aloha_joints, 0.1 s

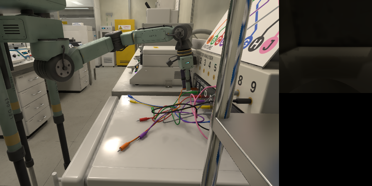R joints -68 103 84 94 -98 -86 -32, 769 179 72, 18 2 -98, 8 -100 0, 12. Torso joints 618. Base. Camera 638 -609 309, -12 94 -33, 99 13 0
[-1.183, 1.803, 1.461, 1.640, -1.710, -1.505, -0.564, 0.10, 0.618, 0.000, 0.000, 0.000]

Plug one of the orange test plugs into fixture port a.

[-1.186, 1.804, 1.459, 1.641, -1.712, -1.506, -0.562, 0.21, 0.618, 0.000, 0.000, 0.000]
